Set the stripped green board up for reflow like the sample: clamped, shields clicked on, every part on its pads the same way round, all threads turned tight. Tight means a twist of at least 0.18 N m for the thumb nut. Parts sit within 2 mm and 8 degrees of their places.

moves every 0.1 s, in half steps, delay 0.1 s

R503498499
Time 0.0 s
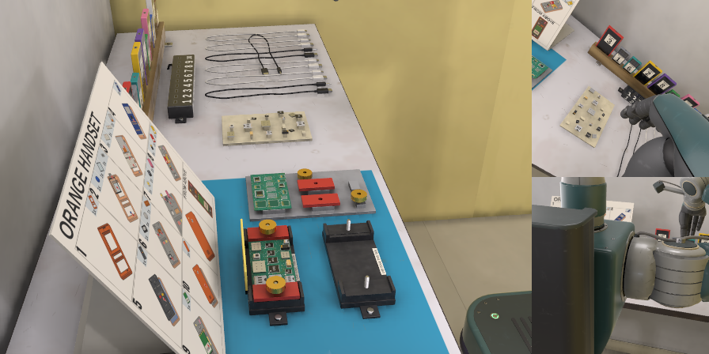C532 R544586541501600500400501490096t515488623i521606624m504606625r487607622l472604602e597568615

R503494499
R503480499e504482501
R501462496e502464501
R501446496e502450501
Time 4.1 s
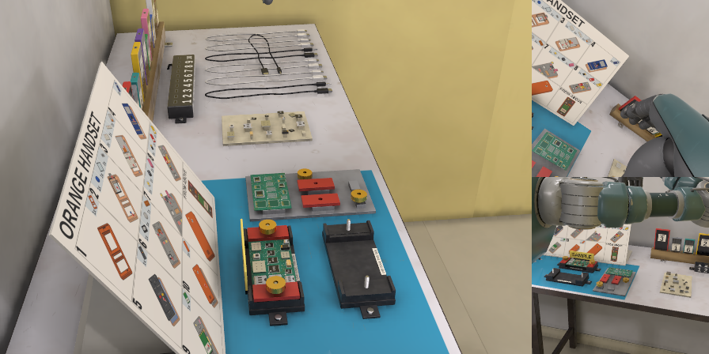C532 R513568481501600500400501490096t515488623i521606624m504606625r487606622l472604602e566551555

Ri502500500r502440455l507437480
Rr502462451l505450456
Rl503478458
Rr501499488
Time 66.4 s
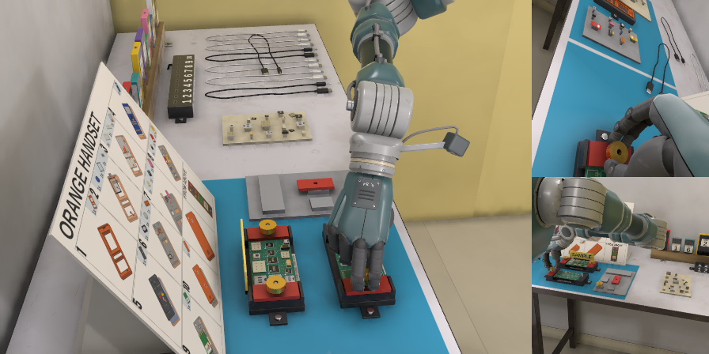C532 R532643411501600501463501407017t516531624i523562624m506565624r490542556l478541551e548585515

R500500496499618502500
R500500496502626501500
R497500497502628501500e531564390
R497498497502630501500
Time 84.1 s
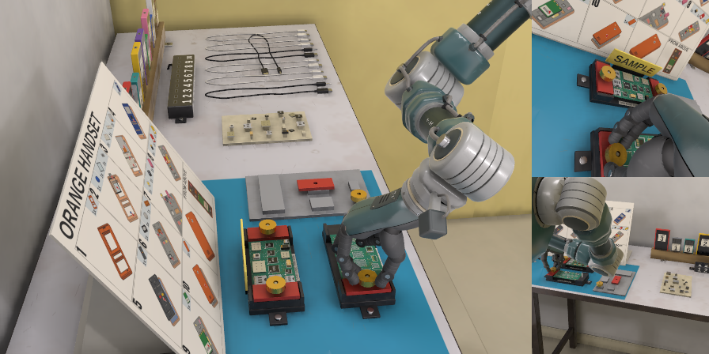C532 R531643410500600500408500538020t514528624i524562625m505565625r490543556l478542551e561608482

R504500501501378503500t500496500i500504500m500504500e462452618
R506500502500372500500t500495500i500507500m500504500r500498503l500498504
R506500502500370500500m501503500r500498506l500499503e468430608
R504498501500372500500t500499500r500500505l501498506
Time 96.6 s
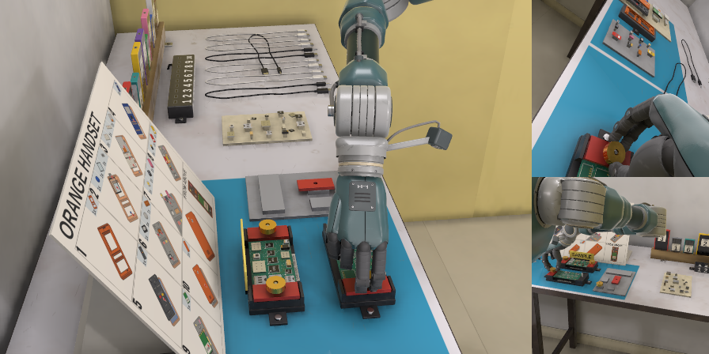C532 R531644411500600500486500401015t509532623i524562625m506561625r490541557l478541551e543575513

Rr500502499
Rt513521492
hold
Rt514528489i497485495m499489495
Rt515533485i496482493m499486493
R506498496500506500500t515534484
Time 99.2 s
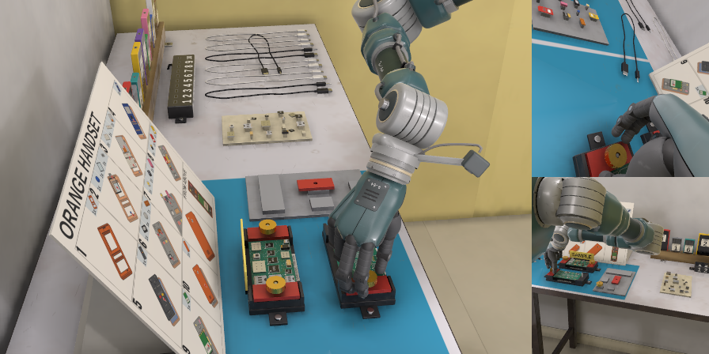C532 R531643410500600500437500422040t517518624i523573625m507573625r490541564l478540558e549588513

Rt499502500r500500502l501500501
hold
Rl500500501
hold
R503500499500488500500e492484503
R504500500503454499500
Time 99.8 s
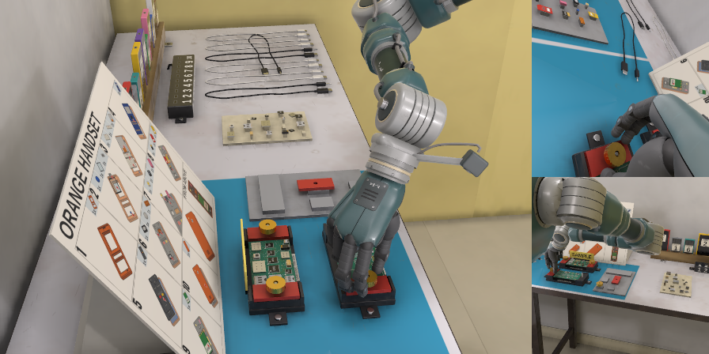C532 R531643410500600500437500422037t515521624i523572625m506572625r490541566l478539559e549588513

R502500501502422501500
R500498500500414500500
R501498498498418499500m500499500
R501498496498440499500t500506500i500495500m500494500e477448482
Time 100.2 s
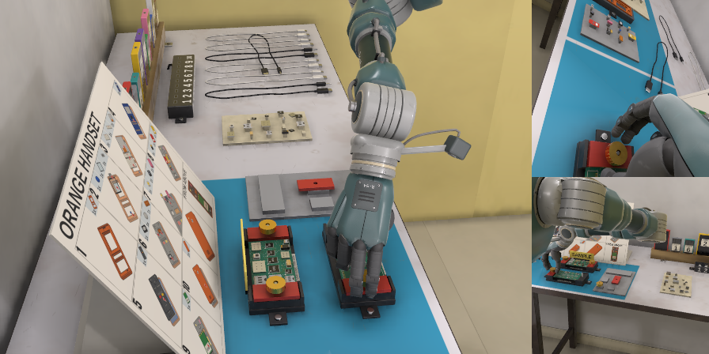C532 R532644411500600501475501403037t515521624i523572625m506572625r490541566l478539559e545577514

Rt500511500i500489500m500488500
R503498499500492500500t500511500i500489500m500488500
Rt500504500i500495500m500494500
Rt500497500i500495500m500499500
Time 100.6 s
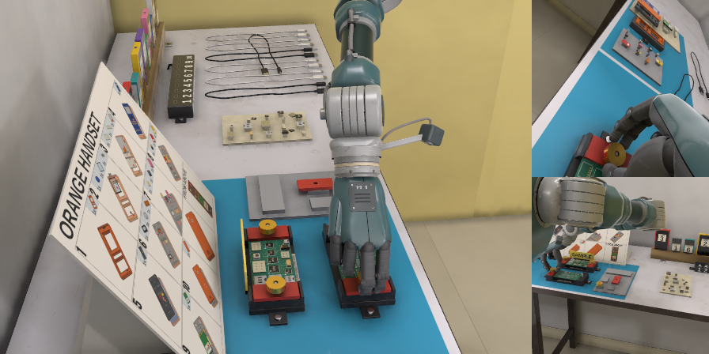C532 R531644411500600500502500400021t515527625i524563625m507563626r490541566l478539559e542571512

Rt501512496i499495498m499493496r500500499l501500499
Rt502524492i498490496m499488494r500500497l501500497
Rt503532488i498488495m499485493
Rt503530489r500500497
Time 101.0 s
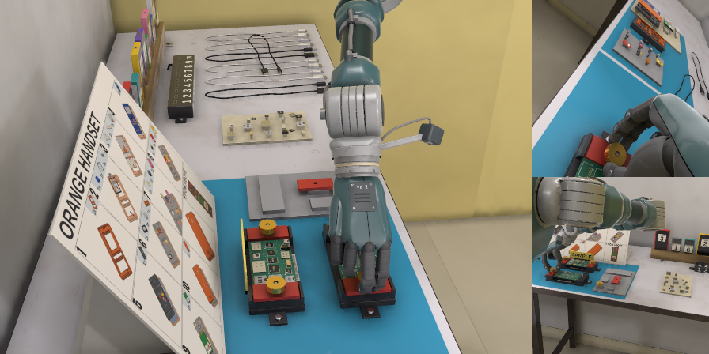C532 R532644411500600500502500400018t515528624i523561625m506561625r490541565l479539558e542571512

R503498499499502502500t502525491i499489496m500487494r499500497l500500498
Rt501521493i498491497m500488495l500500498
R503498499500504500500t500520493i498492497m500489495r500500497l500501498
R503500499501518498500t501523492i498490497m499488495r500501497l501501498
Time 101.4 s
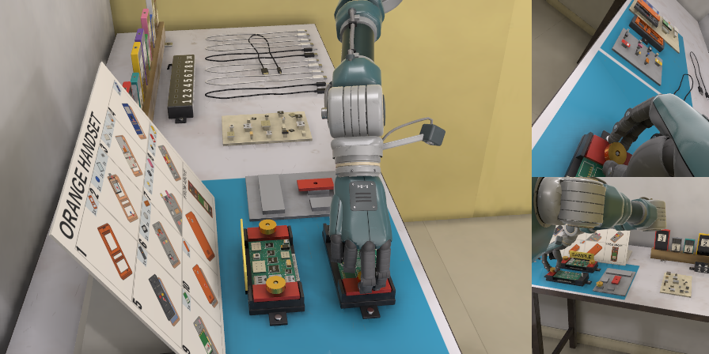C532 R531644411500600500501500400017t516530624i524561625m507562625r490541561l479540555e542571512

R503500499502540501500t500520493i499491497m499489495l500501498
R503500499502558501500r500501497l500501498
R501500498500564500500t503520494m499488495l500501498
R499500497498566499500t505521493m499486494r500501498
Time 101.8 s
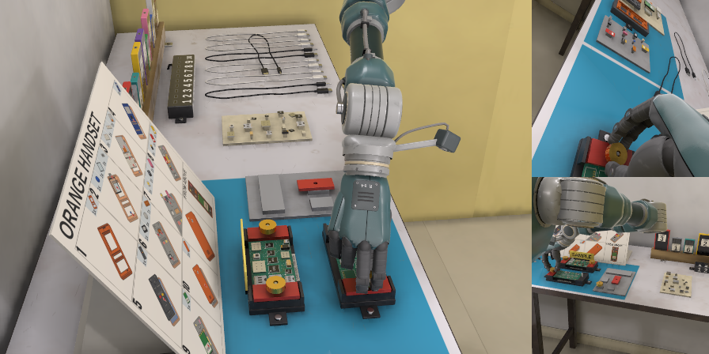C532 R532644411500600501478501402017t513530624i524560625m506563626r490541558l478541553e543573514

R496500499500566500500t507523492i498492497m499484493
R496498499499552502500t509526490i498491497m499482492r499501499
R499498497499528502500t510527489i497490496
R498498499
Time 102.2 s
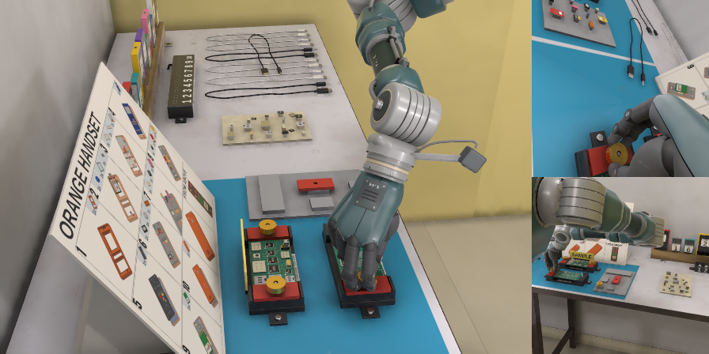C532 R532644410500600500440500420015t509531623i524559624m506563626r490542556l478542551e547584513

Rt513527490m499482492
hold
R498498499502504501500
R498498499502518501500t515528489
R498498499500528500500t511520494i498493498m501488495
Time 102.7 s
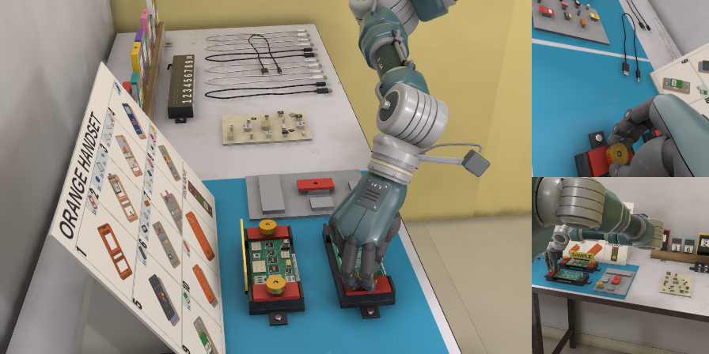C532 R532644410500600500437500422015t509531623i524559624m504562626r489542556l478542551e547585513

R497498501500524500500t503506499i499498500m500496499
Rt500499500i500501500m500500499
R501500498i500500499m499502500
Rt499499500i500500499m500503500
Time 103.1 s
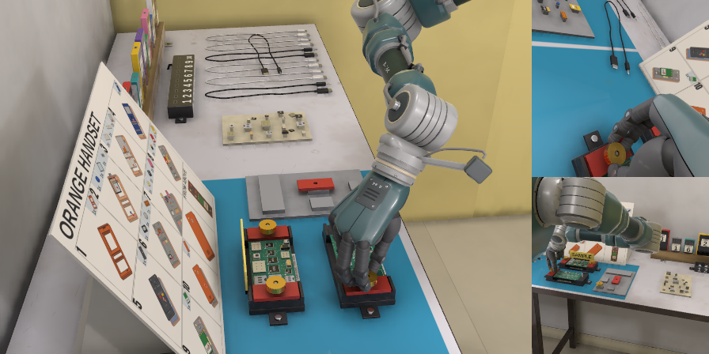C532 R531643411500600499427500432018t509529624i524561625m505562626r489542556l478542551e549587511

Rt500498499i500501499m500503500
Rt501495500i500506500m500506500r500499502l500499502
Rt504492500i500511500m501508499r500499504
Rt505494501i499509501m501506500l501498505
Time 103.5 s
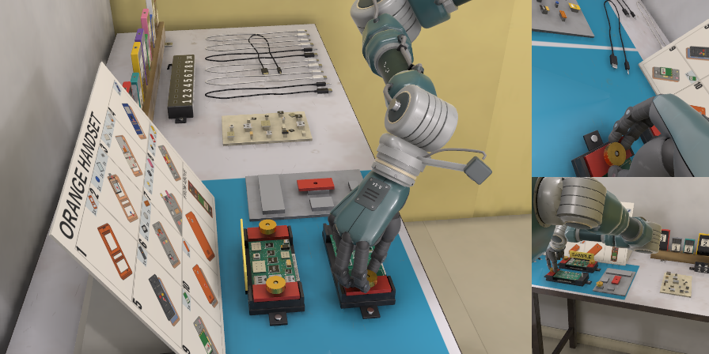C532 R531643411500600500427500432024t509526623i524563624m505566626r490542556l478541552e548587511

Rt504497501r500499506l500499504
R503498499500496500500m501501500
R503490499500482500500t502501500r500499505l500500503
R503478499500466500500r500500502e483460517
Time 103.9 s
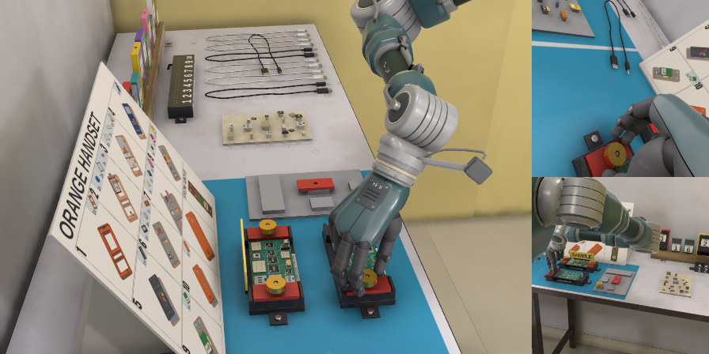C532 R531643410500600500427500431037t514521624i523572625m506572625r490541563l478540556e548587511

R502466501502444501500r500500502e475436520
R499460513502432501500t500501500l501499501e476420533
R488464558500436500500i500499500m500499500l501500501
R480476604498446499500l501500501
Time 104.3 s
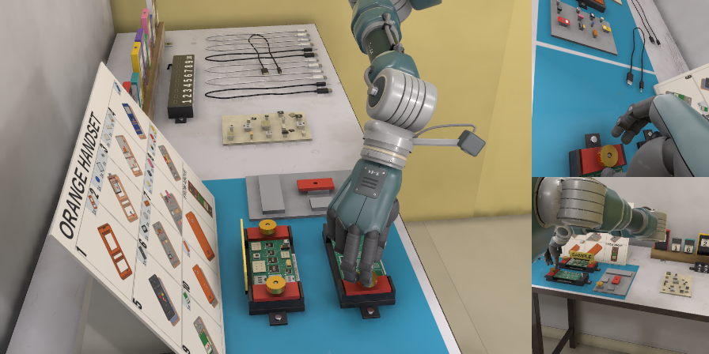C532 R531638411500600501455501411036t515522624i523572625m506572625r490540566l478539559e544576515

R475488634498460499500
R475496639500470500500
R475500639500476500500
R473500638502476501500
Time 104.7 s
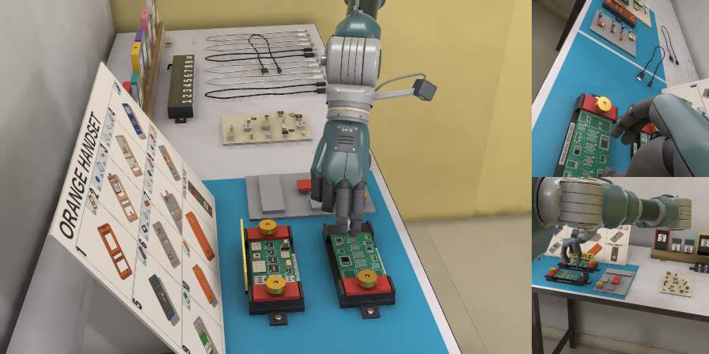C532 R526635435500600500483500401034t515522624i523572625m506571625r490540566l479539560e550564535

R472500640502476501500
R476504635503474499500e556492559
R479512623501476498500e547498544
R482524598500480500500e534504529
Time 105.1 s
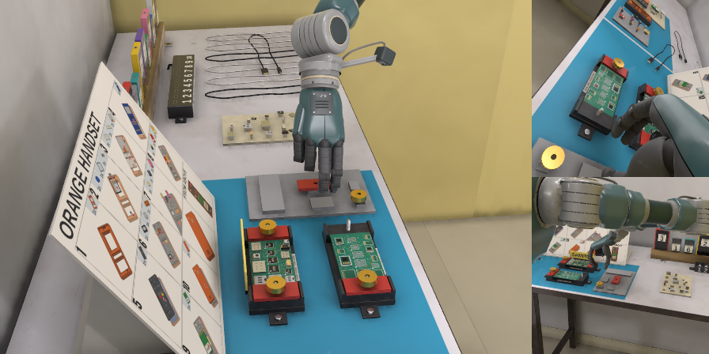C532 R521635463500600500499500400034t515522624i523571625m506571625r490540566l479539560e563562551

R490538558
R496540520
R500528500
hold
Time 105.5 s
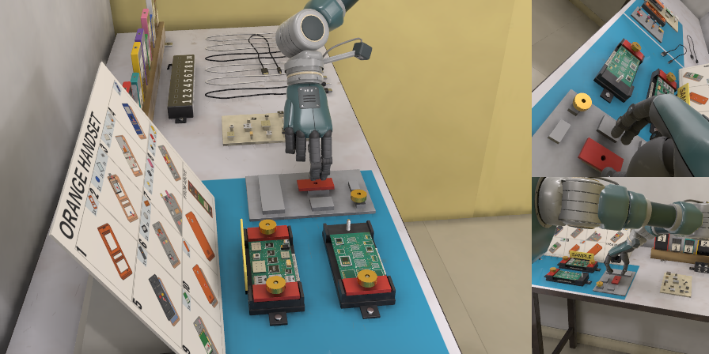C532 R518641477500600499508499400034t515522624i523571625m506571625r490540566l479539560e567564554

hold
R503498497
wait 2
R502498494
hold
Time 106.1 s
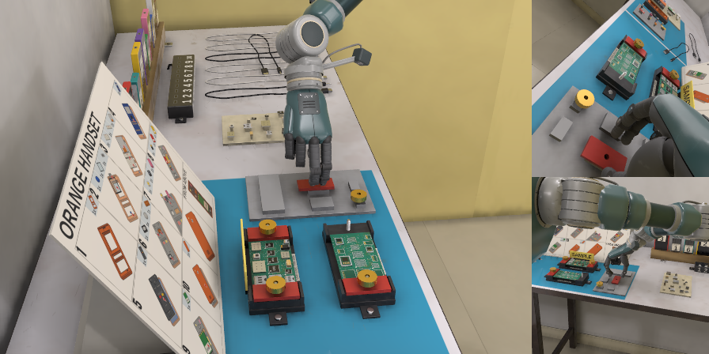C532 R518643477500600500508500400034t515522624i523571625m506571625r490540566l479539560e567564553

hold
hold
R503512499
R500524500
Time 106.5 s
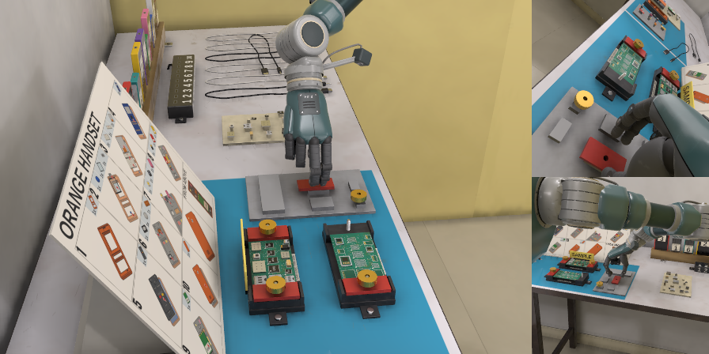C532 R518643476500600500508500400034t515522624i523571625m506571625r490540566l479539560e567564553

R501530498
R501522498
R503514499
hold
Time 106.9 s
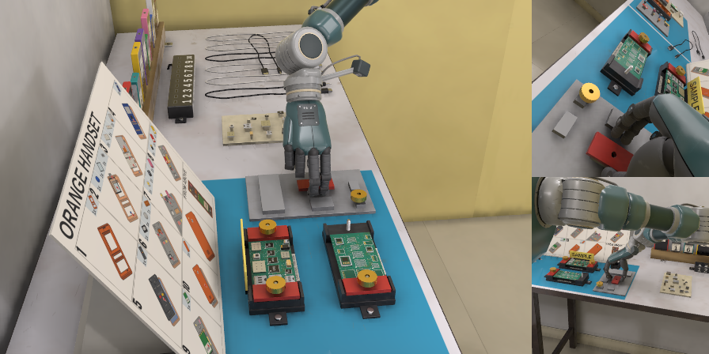C532 R518648476500600500508500400034t515522624i523571625m506571625r490540566l479539560e566567552

hold
Rt500502500i500498500m500497500
Rt500508500i500492500m500495500
Rt500504500i500496500
Rt500504500i500495500m500495500
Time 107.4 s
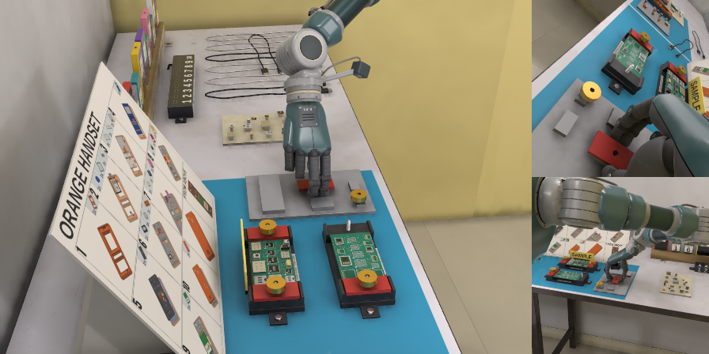C532 R518649477500600500508500400027t515526624i523567625m506568625r490540566l479539560e566567552

Rt500501500i500499500m500499500
Rt501506499i500497499m500498499r500500498l500500499
Rr500500497l500500497
Rt501507498i500496499m500497499
